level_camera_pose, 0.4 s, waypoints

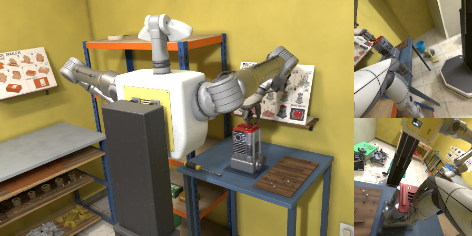R 333 577 1579, 5 99 -9, -91 1 -41, 5, tips 17 35 122, 18 67 124, 7 47 80, -11 43 71. L -191 701 1605, 0 100 0, -93 0 36, 74, tips 9 10 133, 16 -112 134, 6 -47 81, -11 -43 72. Base. Camera 817, -2 31 95, 100 8 0
R583644645505599491409501459005t500500500i500500500m500500500r500500500 L452675651500600500407500536074t500500500i500500500m500500500r500500500 B500500500

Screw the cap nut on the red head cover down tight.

R583644645506599490427497432000t501508500i501493500 L452675651500600500407500536073
